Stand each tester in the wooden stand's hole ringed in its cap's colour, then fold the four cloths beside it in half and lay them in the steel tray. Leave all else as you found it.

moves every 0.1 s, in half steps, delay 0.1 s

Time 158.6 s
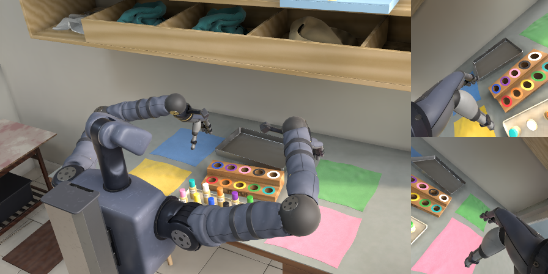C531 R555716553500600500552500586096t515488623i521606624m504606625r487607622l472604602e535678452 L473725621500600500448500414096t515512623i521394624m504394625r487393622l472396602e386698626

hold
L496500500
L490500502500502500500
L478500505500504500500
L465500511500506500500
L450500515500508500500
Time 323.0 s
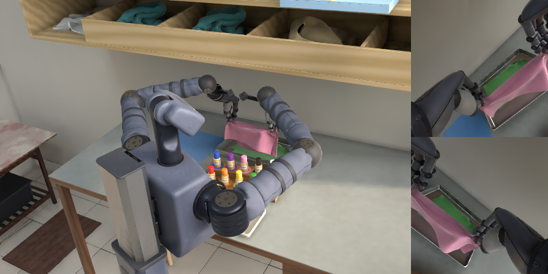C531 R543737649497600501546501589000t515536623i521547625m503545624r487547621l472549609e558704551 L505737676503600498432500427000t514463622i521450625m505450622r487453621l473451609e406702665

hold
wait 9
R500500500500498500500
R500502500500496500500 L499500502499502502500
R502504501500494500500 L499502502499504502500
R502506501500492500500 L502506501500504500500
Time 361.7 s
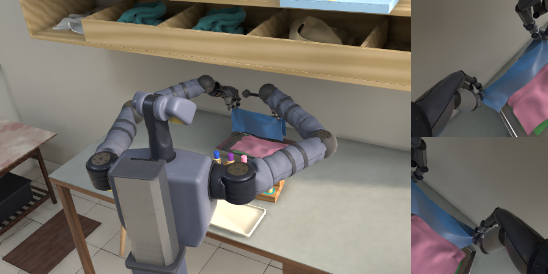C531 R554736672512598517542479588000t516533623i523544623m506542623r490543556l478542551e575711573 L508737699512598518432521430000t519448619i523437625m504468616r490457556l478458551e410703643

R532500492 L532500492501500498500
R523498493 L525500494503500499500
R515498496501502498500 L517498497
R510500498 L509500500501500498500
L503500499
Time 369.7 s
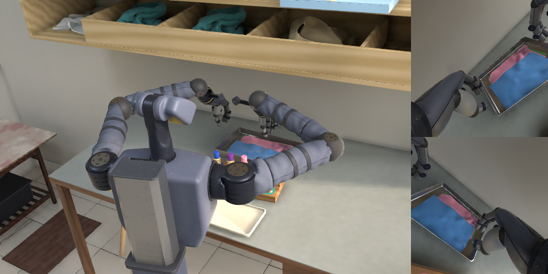C531 R537739647500600500549500587022t515529624i524565625m506566625r490540566l479539560e578709566 L493740678499600500434500425022t515472625i524435625m506435625r490460566l479461559e398698644

L499496502
hold
hold
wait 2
R494498499t500491500i500509500m500509500 L494500499t500508500i500492501m500492500
R487498499t500490500i500510500m500510500 L487500499t500510500i500490501m500490500
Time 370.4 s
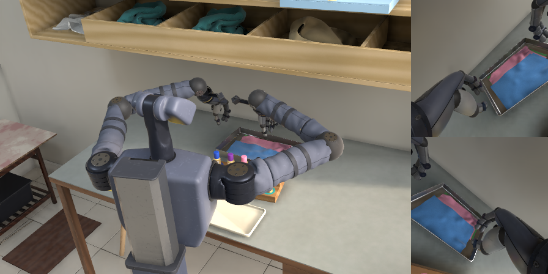C531 R537739647500600500549500587022t515528624i524565625m506566625r490540566l479539560e578709566 L493739678500600500434500425023t515472625i524434625m506434625r490460566l479461559e398698644

R474498499m500508500 L475500498500498500500i500492500
R463500499t500496500 L462498496
R450498500500498500500 L449498497
R437498498500496500500 L436498496
R425498497500496500500 L421498496500498500500
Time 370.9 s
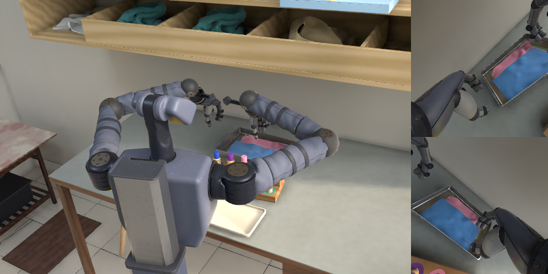C531 R527738647500600500548500588042t515519624i524575625m506575625r490540566l479539560e576708571 L483739678500600500434500424042t515481625i524425625m507425625r490460566l479461559e389698644

R413498499500496500500 L410498495e417498485
R407496498501496498500 L405498493500498500500e411498478
R405496497500496500500e449484561 L402496494500498500500e411504474
R404498499500496500500e445480559 L402496494499498502500e415506469
R404498499500496500500e441464555 L402498494499498502500e416508463
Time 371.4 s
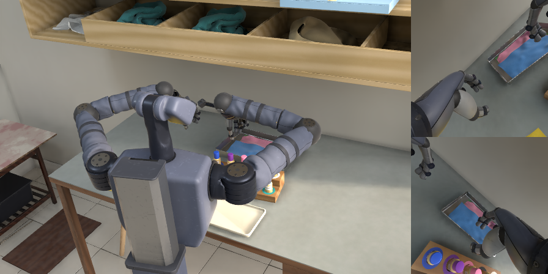C531 R503738646500600500544500590042t515519624i524575625m506575625r490540566l479539560e565706587 L458738676500600501436501423042t515482625i524425625m506425625r490460566l479461559e366699639

R405498497500496500500e438450547 L402498494500498500500e416514458
R405498497500496500500e432450544 L402498494500498500500e421512452
R405500493500496500500e429464543 L403500487e423512446
R406502489500494500500e427462536 L404502484500498500500e426514441
R408506481e425460530 L406506476500496500500
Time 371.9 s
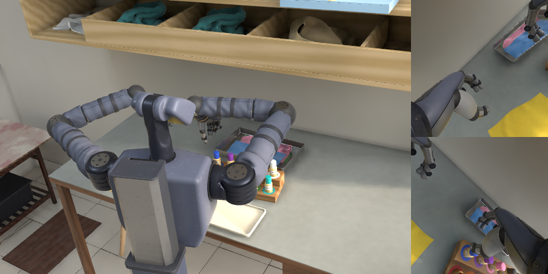C531 R476738645501600500541499591042t515519624i524575625m506575625r490540566l479539560e546695600 L430738673500600501437501422042t515482625i524425625m506425625r490460566l479461559e343703626

R410510471500496500500e423460525 L409510468
R414516462e427472522 L414516462
R417520455e425484521 L417522455
R422526448e424476514 L422526448
R428532446e425480511 L428530446
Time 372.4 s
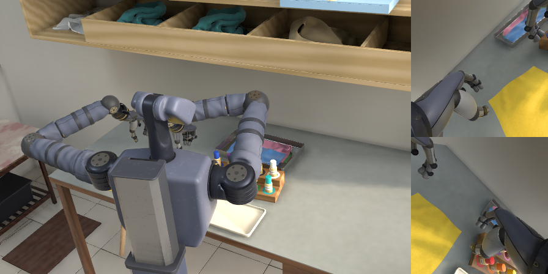C531 R452742635501600500538499592042t515519624i524575625m506575625r490540566l479539560e525686607 L406742663501600502439502421042t515482625i524425625m506425625r490460566l479461559e324708605

R437546450499498502500e430512515 L437546450
R449562458e443542521 L449562458
R468576473e458556521 L469576475
R486584487e478580521 L485584489
R497578497e496598518 L495578496
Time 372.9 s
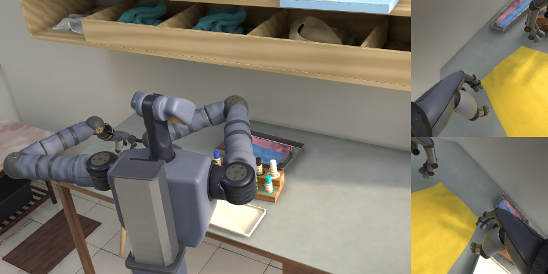C531 R438758624501600500538499593042t515519624i524575625m506575625r490540566l479539560e507691611 L392759652500600502439502421042t515482625i524425625m506425625r490460566l479461559e315713582

R500566500e501598512 L500566500
R502554501e504580506 L500554500
R501542498e504564502 L501542498e499500502
R500528500e503544499 L500528500
R502516501e501528498 L500514500
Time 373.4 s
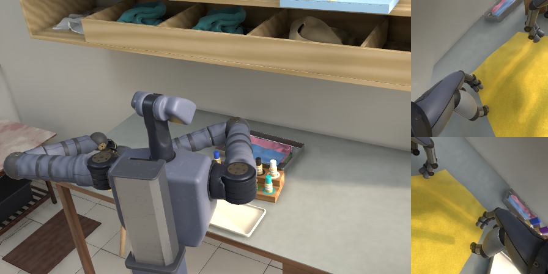C531 R438774623500600500537500593042t515518624i524575625m506575625r490540566l479539560e507714614 L392774651500600501439501421042t515482625i524425625m506425625r490460566l479461559e315713582

Re501518498 L500506500
hold
hold
R500500500
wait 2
R500502500503500499500 L503502499
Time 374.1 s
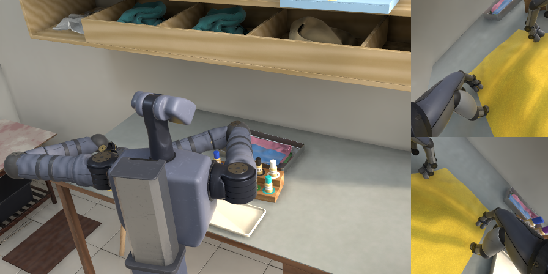C531 R438776623500600500538500593042t515519624i524575625m506575625r490540566l479539560e507719614 L392776652500600501439501421042t515482625i524425625m506425625r490460566l479461559e315713583

R501508498 L503510497
R501512498 L504512495
R501510498 L502510496
R500510500
R500510500
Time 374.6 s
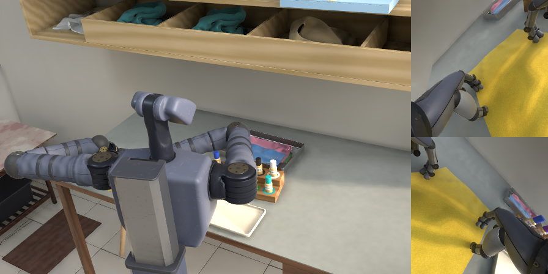C531 R438777623501600502538498593042t515519624i524575625m506576625r490540566l479539560e507719614 L393777651500600502439501421041t513481624i524425625m506425625r490460566l479461559e315713583

R500508500 L500508500
Rt500499501 Lt503501500
hold
L498506499
R502508501501500498500m500499500 Lt504501500
Rt501498501 L500506500
hold
Rt501498500 Lt504501501
hold
R500508500 Li500499500
